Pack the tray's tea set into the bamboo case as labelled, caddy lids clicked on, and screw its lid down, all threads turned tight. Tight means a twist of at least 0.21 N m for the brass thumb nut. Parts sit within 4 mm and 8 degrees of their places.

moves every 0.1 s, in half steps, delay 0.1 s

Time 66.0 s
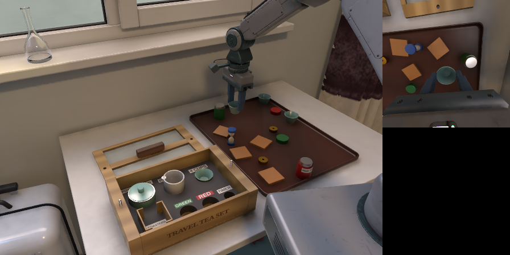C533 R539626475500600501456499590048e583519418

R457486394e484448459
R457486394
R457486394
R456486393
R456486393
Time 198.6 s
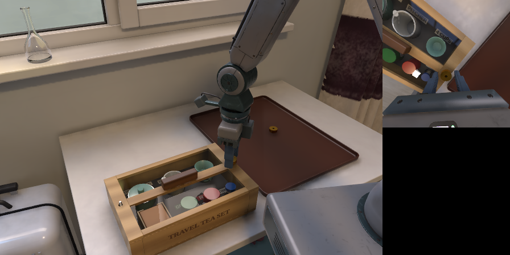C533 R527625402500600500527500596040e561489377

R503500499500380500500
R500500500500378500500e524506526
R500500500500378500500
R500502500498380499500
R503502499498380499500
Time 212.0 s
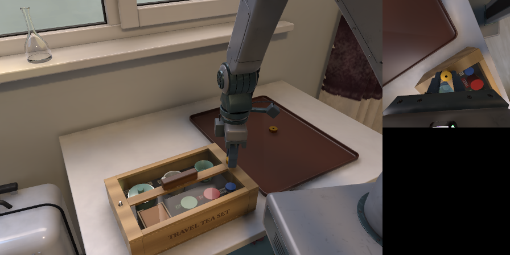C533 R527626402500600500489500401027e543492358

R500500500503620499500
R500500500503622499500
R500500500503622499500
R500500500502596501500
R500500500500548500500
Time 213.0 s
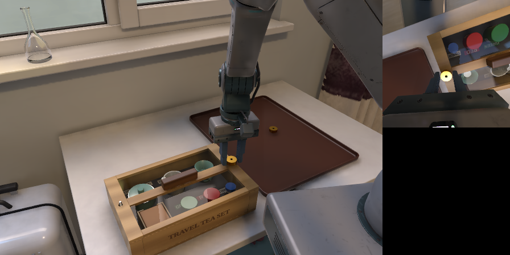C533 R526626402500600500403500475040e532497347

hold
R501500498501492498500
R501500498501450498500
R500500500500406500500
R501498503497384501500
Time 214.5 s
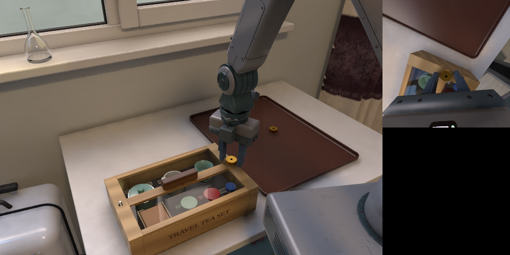C533 R527625402500600500589500455040e550489366

R500500500500380500500
R501498498500380500500
R500500500498378499500
R502500501498378499500
R500500500500378500500
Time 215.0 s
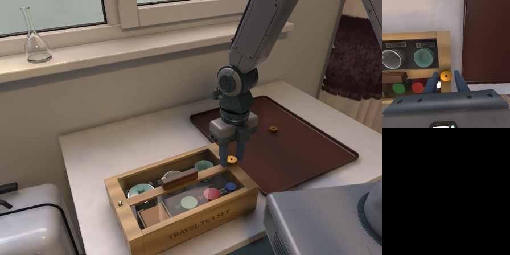C533 R527626402500600500580500560040e557489374

R500500500500380500500e521502523
R500500500500380500500
R500500500498380499500
R501500498498378499500
R500500500500378500500
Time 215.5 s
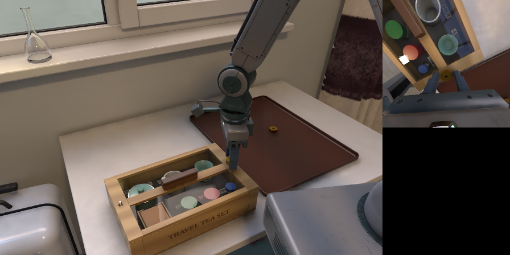C533 R527626402500600500484500599040e564490381

R500500500500378500500
R500500500500380500500
R502500501500380500500
R502500501497378501500
R500500500498378499500
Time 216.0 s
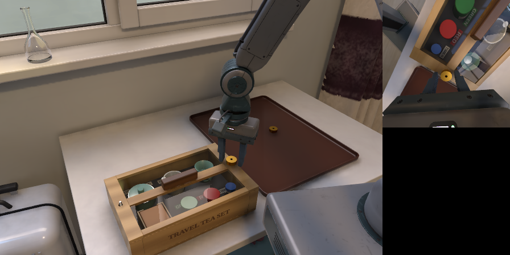C533 R527626402500600501405500530040e571492389

R500500500500380500500
R498500499499380502500
R501500498499378502500
R502500501500386500500e527520530
R500500500500428500500
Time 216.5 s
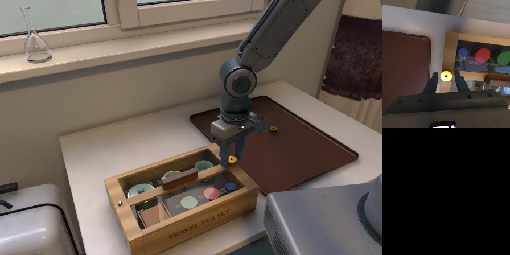C533 R527626402500600500429500429040e581497399

R498500499500472500500
hold
hold
R500500500500500500474
hold
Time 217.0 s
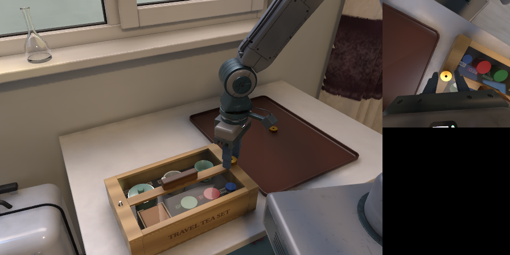C533 R527626402500600501446501416040e582499401

hold
hold
R500500500500508500500
R500500500500548500500
R500500500500590500500
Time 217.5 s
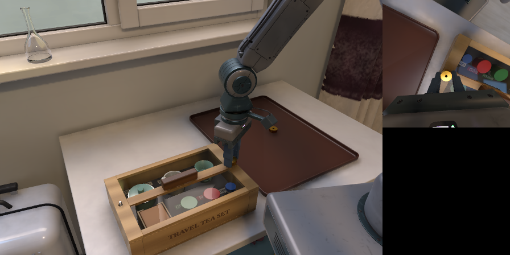C533 R527626402500600501442501418026e582498401

R500500500500612500500
R500500500500618500500
R501500498500618500500
R500500500500616500500
R500500500500616500500
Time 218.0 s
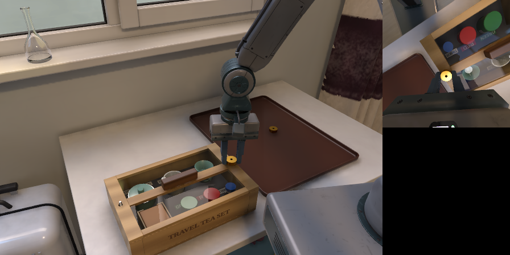C533 R527626402500600500400500506026e575494393

R500500500500618500500
R500500500501618498500
R500500500501616498500
R500500500501616498500
R500500500500616500500
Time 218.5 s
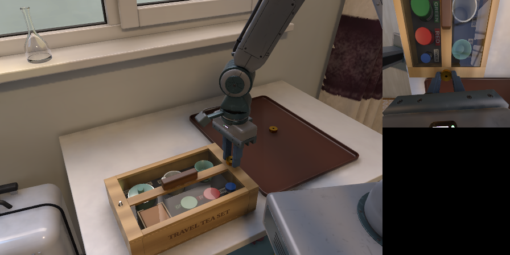C533 R527626402500600500456500590026e567491385

R500500500500616500500
R500500500500616500500
R500500500501616498500
R500500500501616498500
R500500500503618499500
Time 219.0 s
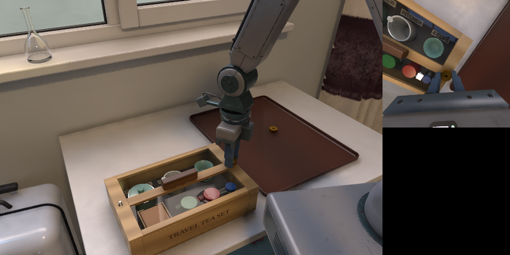C533 R527626402500600500556500583026e560489378

R500500500502618501500
R500500500502616501500
R500500500500616500500
R500500500500616500500
R502500501500616500500
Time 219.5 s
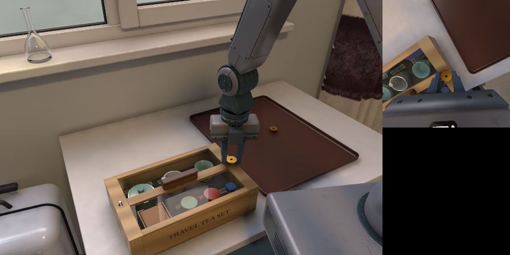C533 R527626402500600500600500492026e554489370

R502500501501616498500
R502500501501618498500
R500500500502618501500
R500500500502618501500
R500500500500618500500
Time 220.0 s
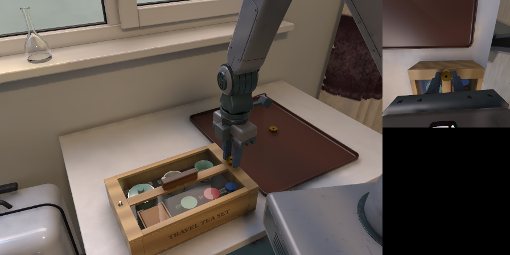C533 R527626402500600500543501410027e547490363

R500500500500618500500
R500500500502618501500
R502500501501618498500
R503502499501620498500
R500502500502614501500
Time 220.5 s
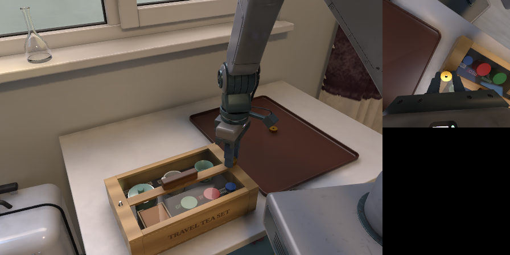C533 R527626402501600500443500418027e539493354

R500502500502596501500
R502500501503572499500
R502500501501546498500
R502500501500528500500
hold
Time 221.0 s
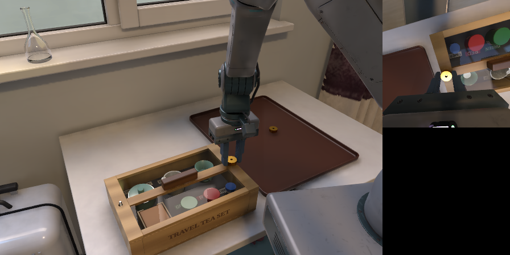C533 R526626402500600500404500471027e533497348

hold
R501500498500502500513
hold
R500500500
hold
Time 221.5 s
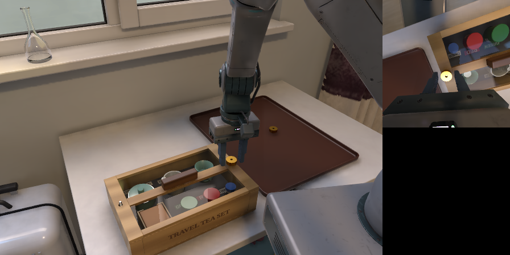C533 R527626401500600500403500475040e532497347

hold
hold
R500486500e499498485
R501472503500496500503e504494474
R507460509500482500500
R515458521500464500500
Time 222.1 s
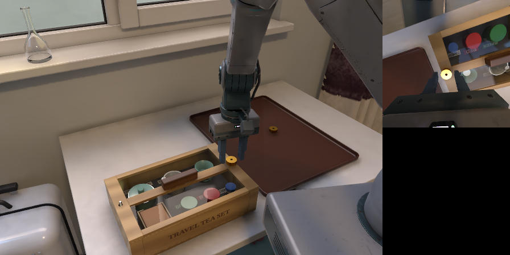C533 R527623402500600500404500474041e532497345

R526472538500442500500
R533494547500426500500
R536510552498418499500
R537514555500416500500
R537516553500416500500
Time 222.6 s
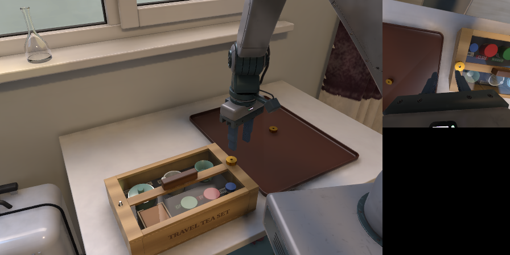C533 R533618411500600500430500428043e540493354

R536516552500416500500
R536518552500416500500
R536518552500416500500
R537518553500416500500
R536516552500416500500
